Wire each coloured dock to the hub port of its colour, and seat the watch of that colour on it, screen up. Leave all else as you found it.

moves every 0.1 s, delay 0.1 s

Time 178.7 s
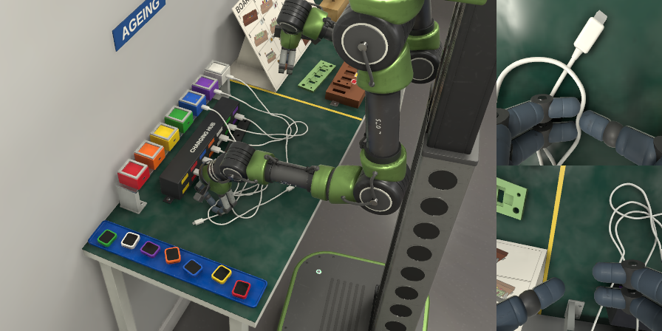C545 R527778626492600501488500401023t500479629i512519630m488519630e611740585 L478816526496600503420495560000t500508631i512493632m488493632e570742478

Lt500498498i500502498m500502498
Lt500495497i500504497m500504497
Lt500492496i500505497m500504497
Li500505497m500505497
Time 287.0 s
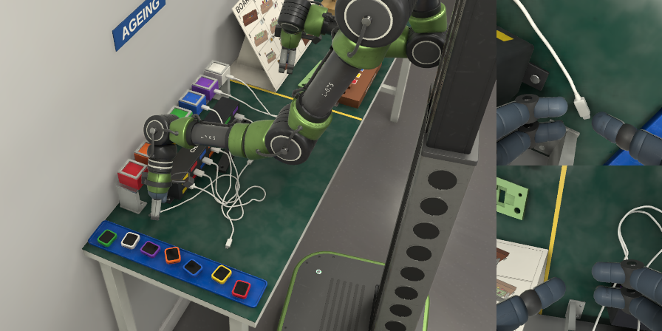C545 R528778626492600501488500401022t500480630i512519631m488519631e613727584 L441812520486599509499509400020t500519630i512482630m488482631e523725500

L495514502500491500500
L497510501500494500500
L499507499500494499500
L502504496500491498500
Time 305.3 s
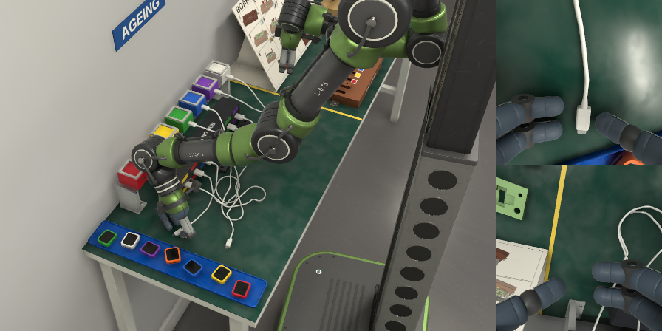C545 R528778626492600501488500401022t500480630i512519631m488519631e613726584 L455816505502600497564497423026t500522629i512479631m488479631e517722497

hold
hold
L503500499499499498500t500499500i500502500m500502500
L505500498497499497500i500501500m500501500
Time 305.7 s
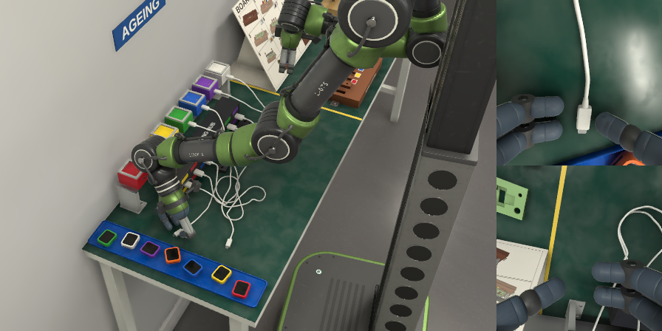C545 R528778626492600501488500401022t500480630i512519631m488519631e613726584 L455816505502600497564496423026t500522629i512479631m488479631e516722497

L505501498t500497499i500503499m500503499
L503503499t500499500i500501500m500501500
Lt500498499i500502499m500502499
Lt500498500i500502500m500502500
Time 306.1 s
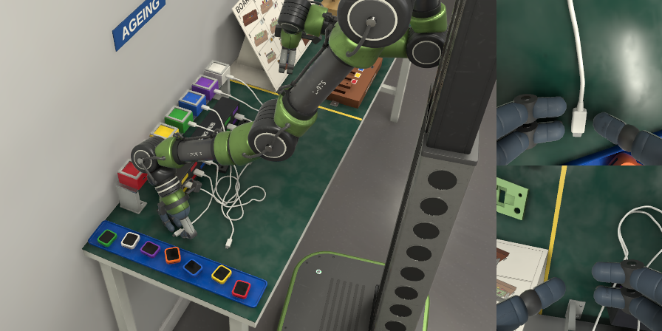C545 R528778626492600501488500401022t500480630i512519631m488519631e613726584 L456817505505600495564493424022t500520629i512481630m488481630e515721498

Lt500499500i500501500m500501500
Lt500498500i500501500m500501500
L502500499t500498499i500502500m500502500
hold
Lt500498499m500502500
Li500502500m500502500
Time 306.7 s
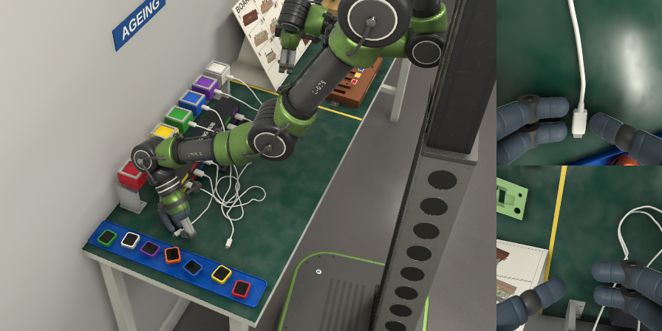C545 R528778626492600501488500401022t500480630i512519631m488519631e613726584 L456817505505600495564493424016t500517628i512484630m488484630e515721498

Lt500498500
hold
Li500501500m500501500
Lt500499500i500502500m500502500
Lt500499500
Lt500499500
Lt500499500i500501500m500501500
Lt500499500i500501500m500501500
Lt500499500
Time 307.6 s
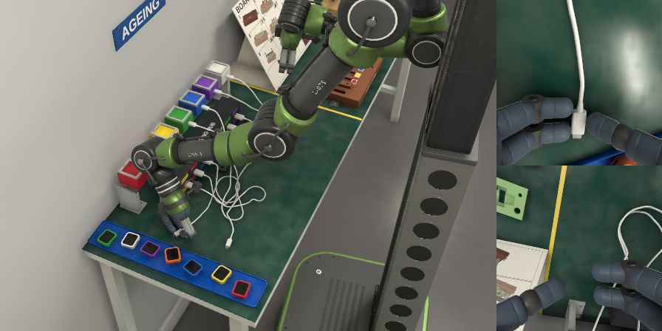C545 R528778626492600501488500401022t500480630i512519631m488519631e613726584 L456817505505600495564493424011t500514628i512487629m488486629e515721498

Lt500499500i500501500m500501500
Lt500499500
Lt500499500i500501500m500502500
hold
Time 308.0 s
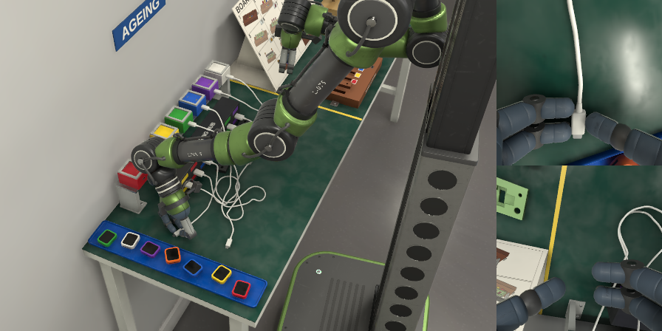C545 R528778626492600501488500401022t500480630i512519631m488519631e613726584 L456817505505600495564493424009t500513628i512487629m488487629e515721498

Lt500499500i500501500
Lt500498500
Li500501500
Lt500497498i500503499m500503499
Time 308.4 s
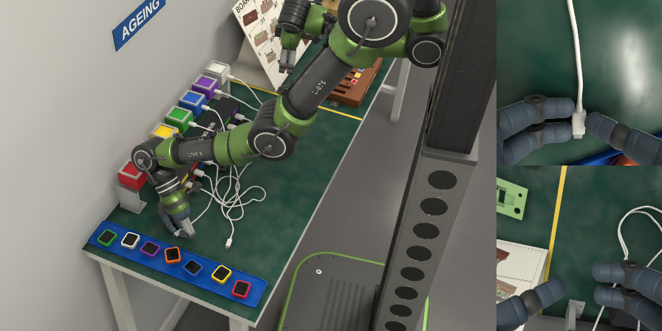C545 R528778626492600501488500401022t500480630i512519631m488519631e613726584 L456817505505600495564493424008t500513628i512488630m488488630e515721498

Lt500497498
Lt500496498i500503499m500504499
Lt500498499m500503499
Lt500498500i500501500m500502500
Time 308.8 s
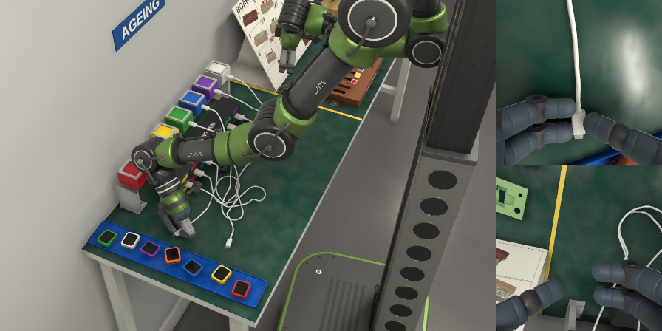C545 R528778626492600501488500401022t500480630i512519631m488519631e613726584 L456817505505600495564493424006t500512628i512489629m488488630e515721498

hold
hold
L501499499t500499500m500501500
Lt500500499i500500499m500500499
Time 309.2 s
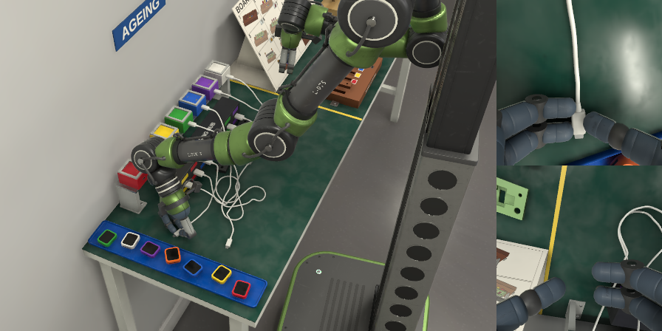C545 R528778626492600501488500401022t500480630i512519631m488519631e613726584 L456817505505600495564493424007t500512628i512489630m488488630e515721498

L501498500t500502500i500499500m500498500
L501498500500498500500t500503500i500497500m500497500
L500498499500493500500t500504500i500496500m500496500
L500498498500488500500i500496500
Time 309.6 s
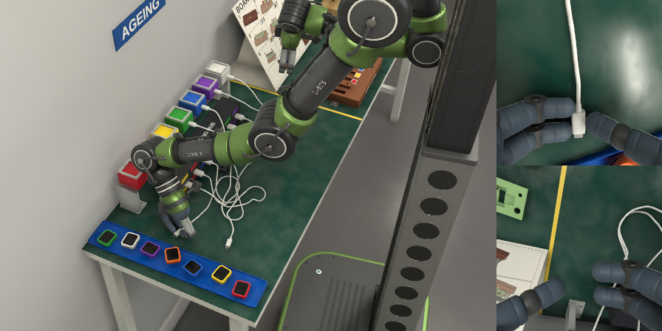C545 R528778626492600501488500401022t500480630i512519631m488519631e613726584 L456817505505600495566493425012t500515628i512486630m488486630e515721498

L500500498500489500500t500503500i500497500m500497500
L500501499t500502501i500498501
Li500498501
L501501500t500501501
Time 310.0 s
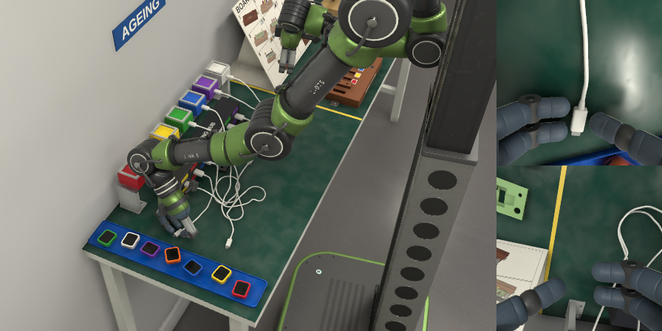C545 R528778626492600501488500401022t500480630i512519631m488519631e613726584 L456817504505600495573493432017t500518629i512484630m488483630e513720498

Lm500499501
Lt500495501i500504501m500504501
Lt500495500
Lt500495500i500504501m500504501
Lt500494500i500505500m500505500
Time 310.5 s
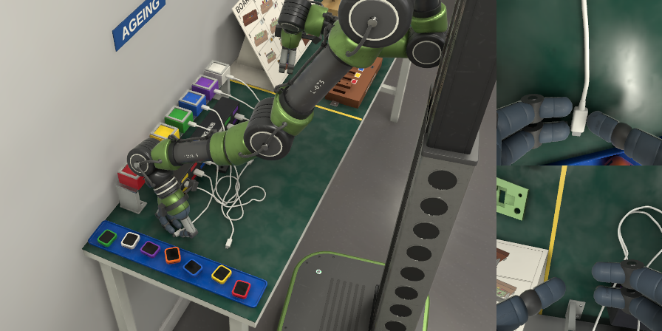C545 R528778626492600501488500401022t500480630i512519631m488519631e613726584 L456817504505600496573493432010t500514630i512487631m488486631e513720498

Lt500495500i500505500m500505500
Lt500499500i500501500m500501500
Lt500498498i500502499m500501499
Lt500497497i500503498m500502498
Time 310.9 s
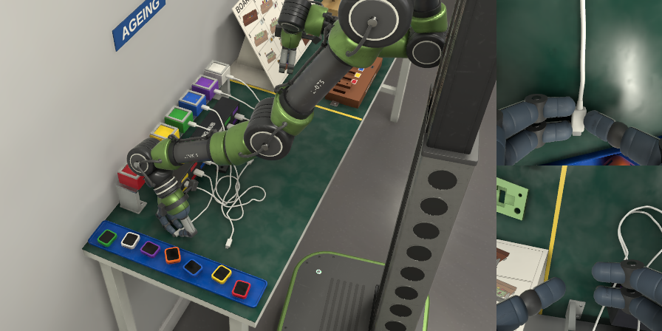C545 R528778626492600501488500401022t500480630i512519631m488519631e613726584 L456817504505600495573493432008t500513630i512488631m488487631e513720498

hold
Lt500496498m500503499
hold
hold
L501495499499501502500t500495498m500503499
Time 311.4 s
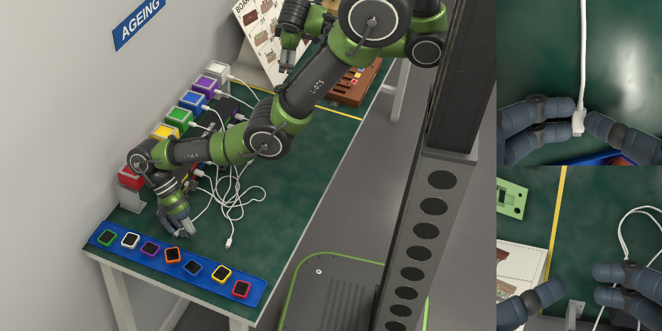C545 R528778626492600501488500401022t500480630i512519631m488519631e613726584 L456817504505600496573493432008t500512629i512488631m488488630e513720498

L500489499497502504500i500504499
L496481502495505507500i500504498
L492475506493507510500t500496498m500504498
L488471511491510512500
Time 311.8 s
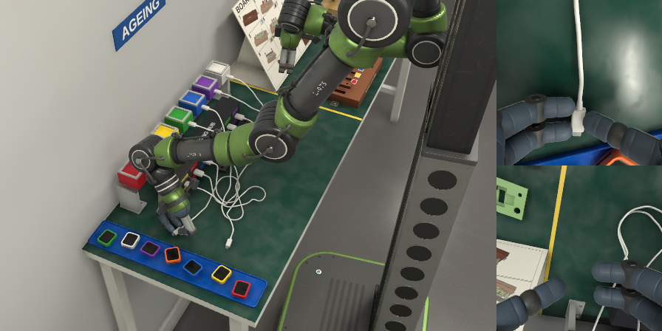C545 R527778626492600501488500401022t500480630i512519631m488519631e613726584 L455813504500600492571494430007t500512629i512488631m488487631e518723498

L485470514491513513500
L483470517493517511500
L483471518495521510500
L483473518497525508500
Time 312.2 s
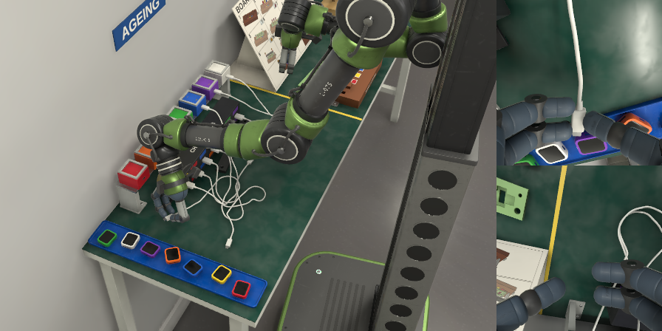C545 R528778626492600501488500401022t500480630i512519631m488519631e613727584 L449803509485598484560496420007t500512629i512488631m488488631e524725499

L484474518498527507500
L486477517500528504500
L488480516501528501500
L490483513502528498500
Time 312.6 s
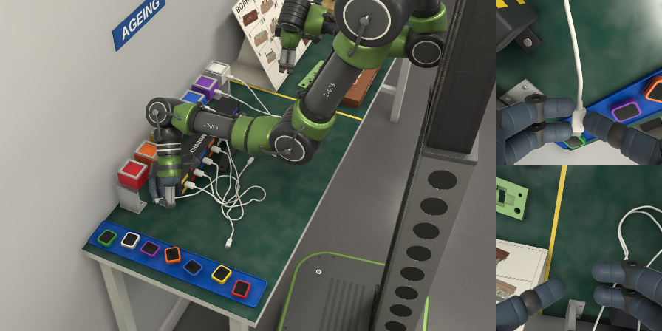C545 R528778626492600501488500401022t500480630i512519631m488519631e613726584 L443794516474596490529498404007t500512629i512488631m488488631e528726499

L492486512502527496500
L494490509501525494500
L497495507498522492500
L499498506496520492500
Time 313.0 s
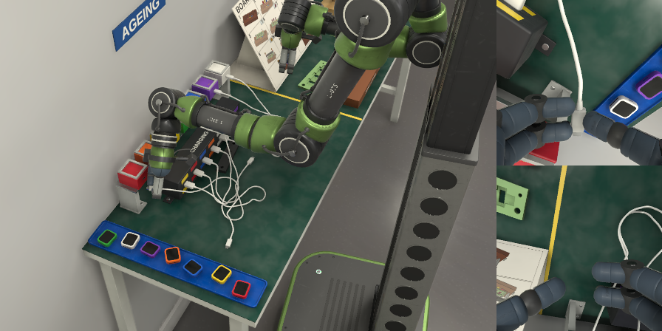C545 R528778626492600501488500401022t500480630i512519631m488519631e613727584 L441791519477597498502499400007t500512629i512488631m488488631e529727499

L500500506495519492500
L500500505496519492500
L501500505496519491500
L501500505496519491500
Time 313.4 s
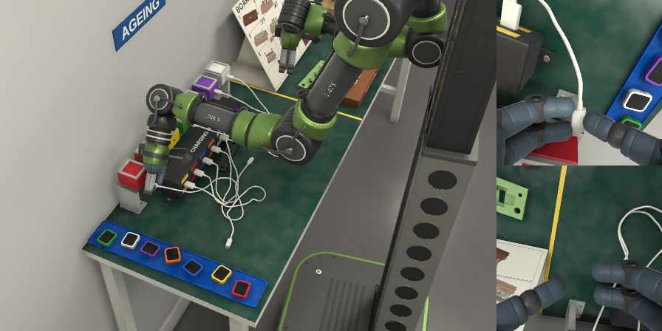C545 R528778626492600501488500401022t500480630i512519631m488519631e613727584 L440791522488599497477495403007t500512629i512488631m488488631e527726500

L500500506495519492500
L500500506495519492500
L500500505495518492500
L500500503497513494500
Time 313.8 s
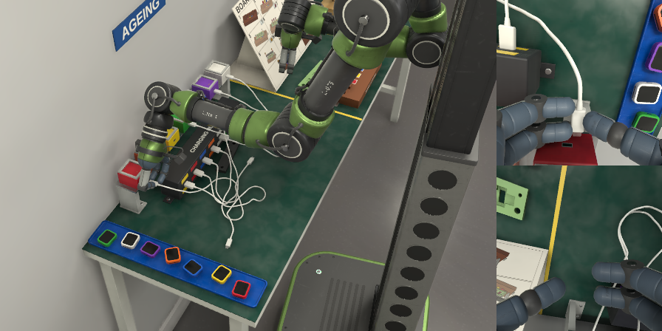C545 R528778626492600501488500401022t500480630i512519631m488519631e613726584 L441791523496600494458493410007t500512629i512488631m488488631e525725502

hold
L501499500
hold
hold
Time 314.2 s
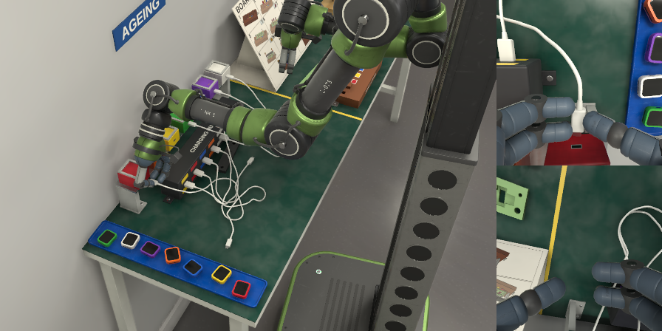C545 R528778626492600501488500401022t500480630i512519631m488519631e613726584 L440791524499600492450493414007t500512629i512488631m488488631e525725502

hold
L497499501504502500500
L494499502507503500500
L493499502507503500500
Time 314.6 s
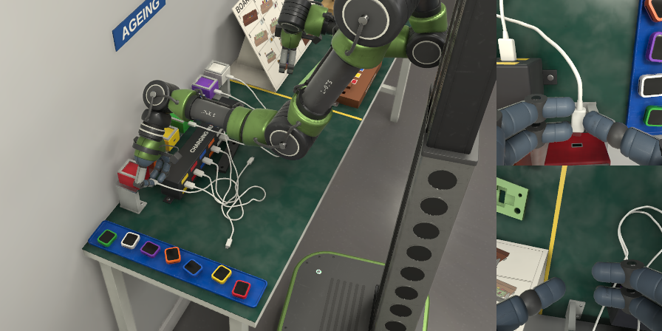C545 R528778626492600501488500401022t500480630i512519631m488519631e613726584 L440791524499600495449496414007t500512629i512488631m488488631e525725502

L495500502
L496500502
L497500502
L498500501
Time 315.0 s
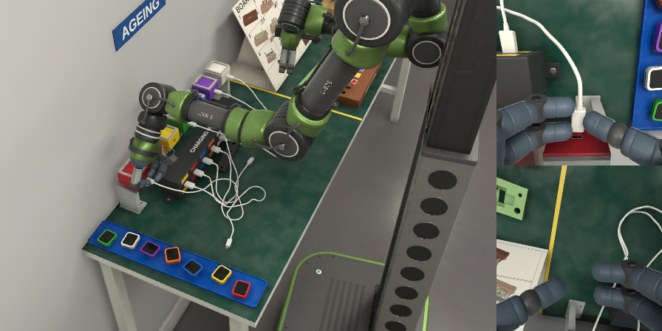C545 R528778626492600501488500401022t500480630i512519631m488519631e613726584 L438791525499600499447499415007t500512629i512488631m488488631e524725502

hold
hold
L498499501
L497499502i500505497
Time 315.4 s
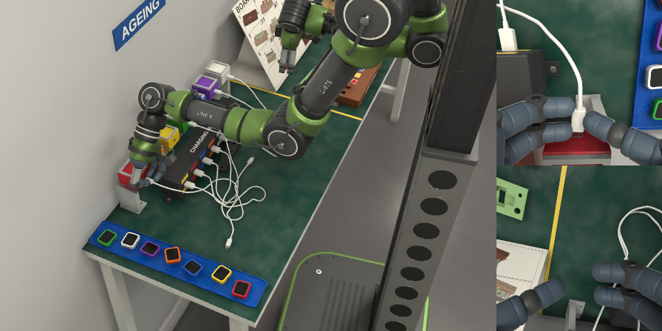C545 R528778626492600501488500401022t500480630i512519631m488519631e613727584 L438792525499600499447499415007t500512629i512488631m488488631e523724502

L496499502
L496499503
hold
L497499502500500500500
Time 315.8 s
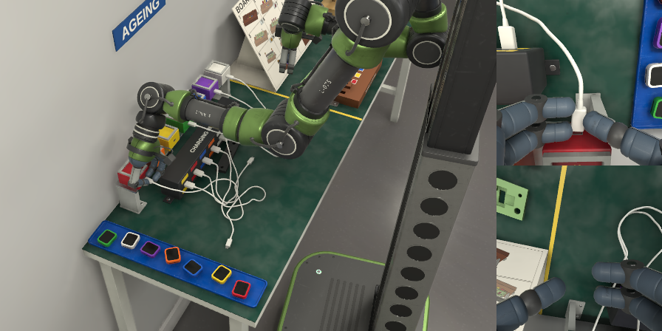C545 R528777626492600501488500401022t500480630i512519631m488519631e613727584 L437791526499600499447499415007t500512629i512488631m488488630e522724502

hold
hold
L498499503500502500500
L498499504500504500500t500493497i500507496m500506498
L497498505500506500500t500493496
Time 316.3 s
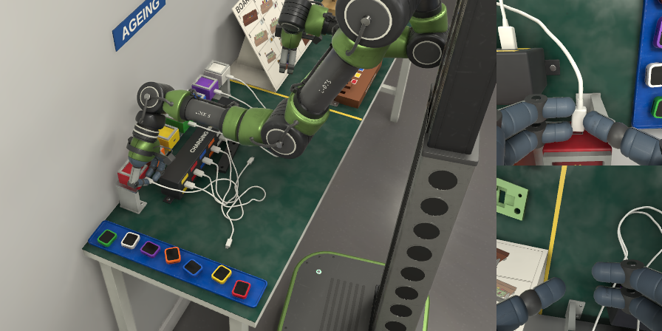C545 R528777626492600501488500401022t500480630i512519631m488519631e613727584 L437791526500600499446499416007t500512629i512488631m488488630e523724502

L495498506500506500500
L493498507501506500500
L492497508501506501500
L492497508
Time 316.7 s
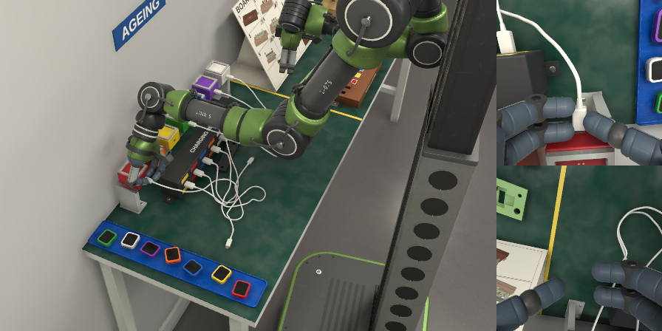C545 R528777626492600501488500401022t500480630i512519631m488519631e612727584 L437791526500600499440499420006t500512629i512488631m488489631e523724502

hold
hold
hold
L491497509500502501500t500489493i500509495m500507495
L490497511500503501500t500487491i500511494m500509494
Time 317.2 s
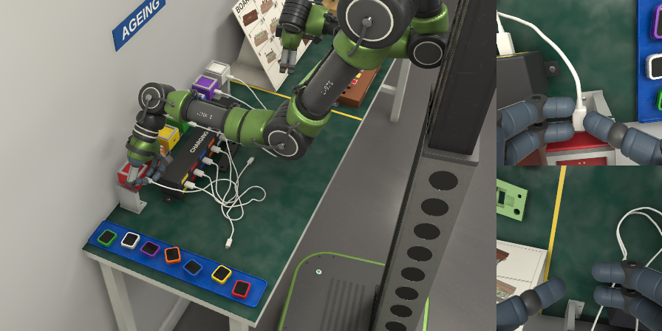C545 R528777626492600501488500401022t500480630i512519631m488519631e613727584 L437791526500600499439499421006t500512629i512488631m488489631e523724502

L489497512500505501500
L488497514501505501500
hold
L488496514
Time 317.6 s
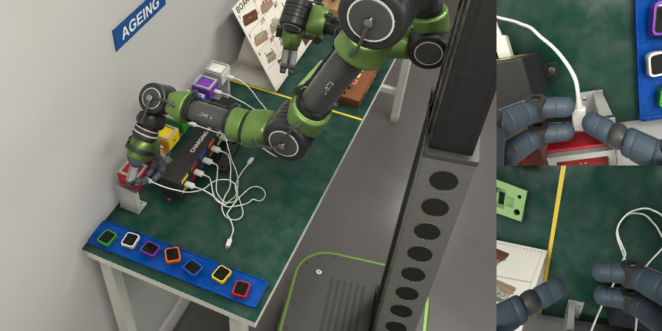C545 R528777625492600501488500401022t500480630i512519631m488519631e612727584 L437791526500600499436499423005t500511628i512488631m488490630e523724502

hold
hold
L493498508
L498499504t500490495i500509496m500507496
L499499502t500497499i500503499m500502499
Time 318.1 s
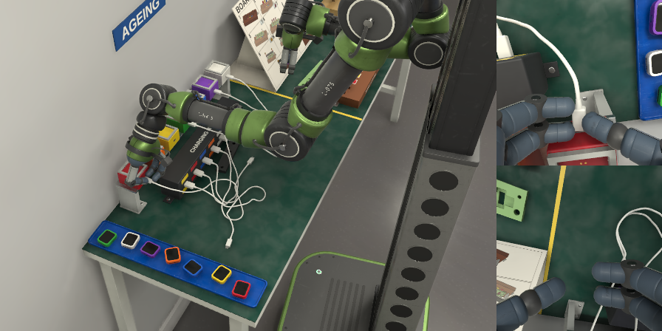C545 R528777626492600501488500401022t500480630i512519631m488519631e613727584 L437791526499600500436499424005t500511628i512488631m488490630e524725501

L500499502t500501500i500499500m500499500
L501499502t500502500i500498500m500498500
L501499502t500503500i500497500m500496500
Lt500504499i500496499m500495500
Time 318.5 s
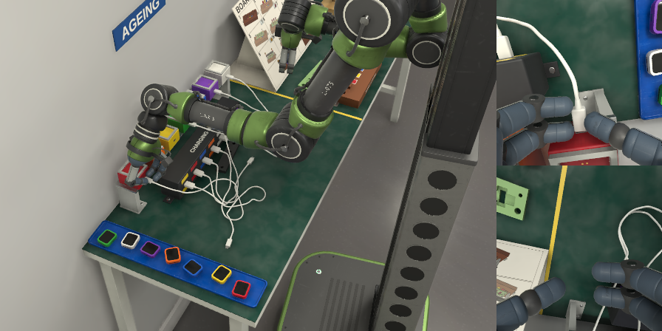C545 R528778627492600501487500401022t500480630i512519631m488519631e612727584 L437791526499600500435499424010t500513629i512485632m488488630e525725501

Lt500509500i500493499m500489500
Lt500511501m500491500
L500499500t500511502i500496500m500494500
Lt500508501m500498500
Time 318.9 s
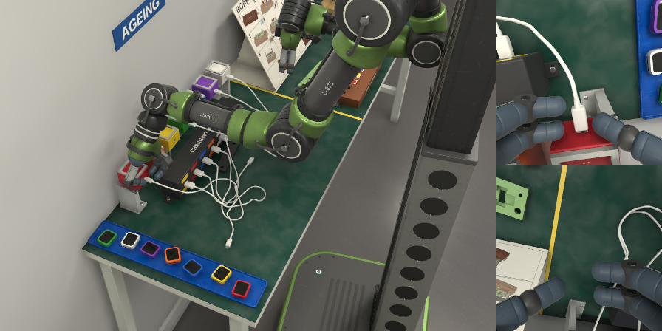C545 R528778626492600501488500401022t500480630i512519631m488519631e612727584 L437791526499600500435499424026t500522629i512479631m488479630e525725501

Lt500506501
L502500499500497499500
L503502498501492499500t500502501
L504503498503486499500t500500501
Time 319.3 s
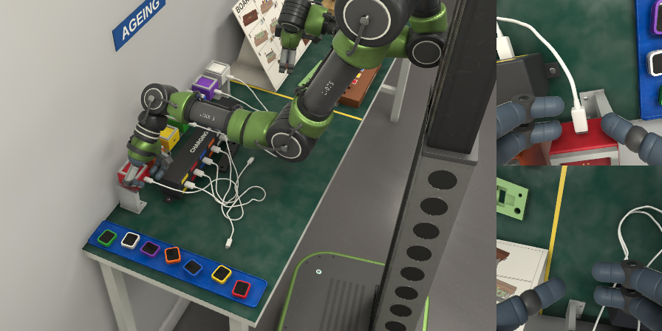C545 R528778626492600501488500401022t500480630i512519631m488519631e613727584 L437792526499600500437500422032t500528630i512479631m488479631e525725501

L505503497504483499500t500496500
L505502497503485500500t500495500
L504501498
Lt500497500
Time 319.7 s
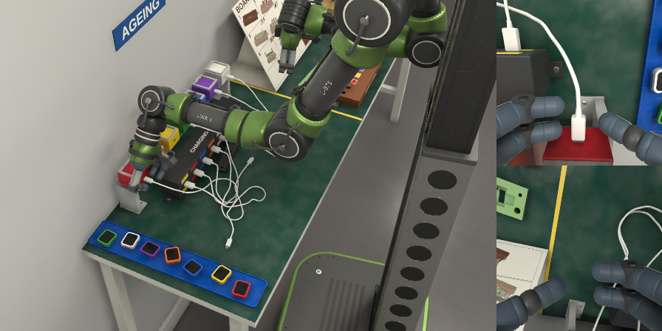C545 R528778626492600501488500401022t500480630i512519631m488519631e613726584 L438793525500600503451503413028t500523630i512479631m488479631e524725501

hold
Lt500495500i500505500m500505500
Lt500495500
Lt500495500i500505500m500505500
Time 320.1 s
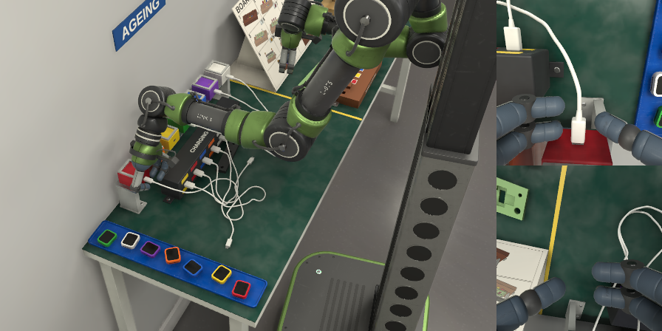C545 R528778626492600501488500401022t500480630i512519631m488519631e613726584 L439793525500600503452503413021t500519630i512482631m488481631e524725501

Lt500495500i500505500m500505500
Lt500495500i500505500m500505500
Lt500495500i500505500m500505500
Lt500495500i500505500m500505500
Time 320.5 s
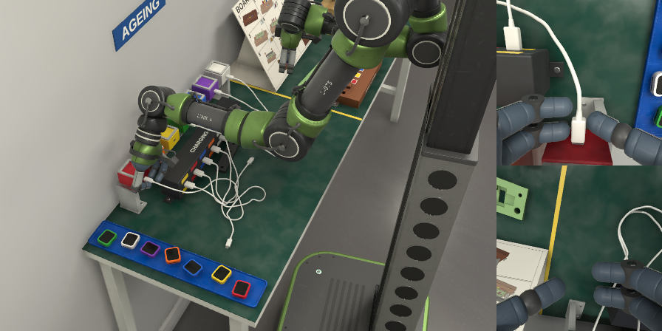C545 R528778626492600501488500401022t500480630i512519631m488519631e613726584 L439793525500600503452503413010t500514630i512487631m488487631e524725501

Lt500495500i500505500m500505500
Lt500500499i500505500m500500499
Lt500498499i500501499m500501499
Lt500490494i500507496m500507496
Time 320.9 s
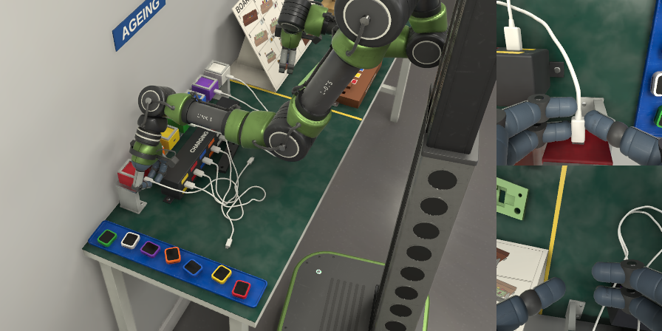C545 R528778626492600501488500401022t500480630i512519631m488519631e613726584 L439793526500600503452503413007t500513630i512491632m488487631e524725501

Lt500482488i500512492m500513493
Lt500478483i500516489m500517490
Lm500517490
L500499500500500499500t500482486i500515491m500516491
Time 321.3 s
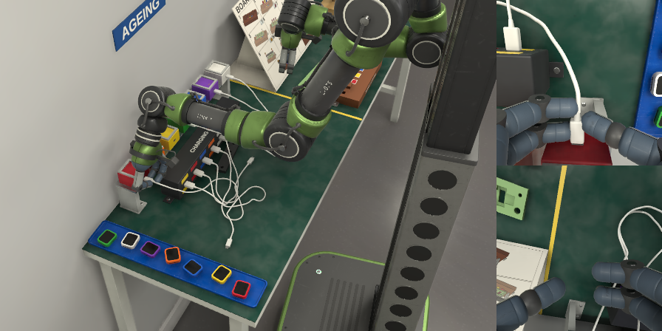C545 R528778626492600501488500401022t500480630i512519631m488519631e613727584 L439793525500600503452503413003t500510628i512491630m488488630e524725501

L499498501500500498500t500486490i500512494m500513493
L497498502499500498500t500486491i500511494m500512494
L494498503t500485490i500512493m500513493
L492498504t500483488i500514492m500515492
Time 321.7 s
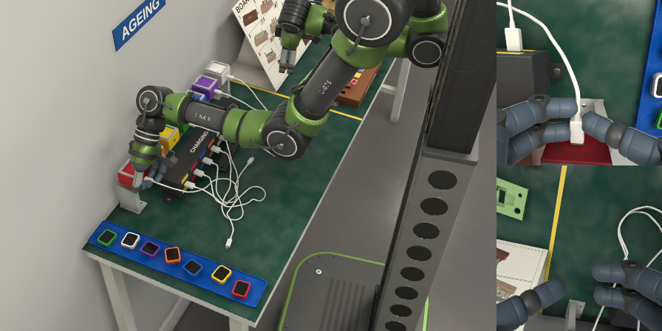C545 R528777626492600501488500401022t500480630i512519631m488519631e613727584 L438793525502600502452503412004t500510629i512490630m488488631e522724502

L490497505t500482486i500515491m500516491
L488497506t500481485i500516490m500517490
L486497507
L486496508
